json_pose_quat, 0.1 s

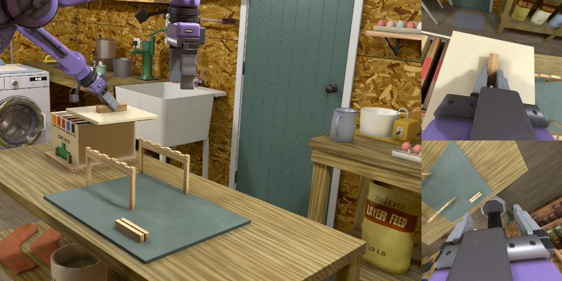R 583 -69 1302, 0 0 -100, 0 -100 0, 94. L 514 633 1106, 64 28 -71, 40 -92 0, 23. Base. Camera 316 -1119 1464, 30 92 -26, 95 -30 5
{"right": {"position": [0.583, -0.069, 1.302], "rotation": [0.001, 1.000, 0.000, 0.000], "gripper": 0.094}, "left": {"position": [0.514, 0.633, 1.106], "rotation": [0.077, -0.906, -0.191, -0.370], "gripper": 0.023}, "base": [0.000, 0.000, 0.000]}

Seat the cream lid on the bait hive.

{"right": {"position": [0.583, -0.071, 1.302], "rotation": [0.000, 1.000, 0.000, 0.000]}, "left": {"position": [0.499, 0.670, 1.106], "rotation": [0.080, -0.905, -0.190, -0.371], "gripper": 0.000}}
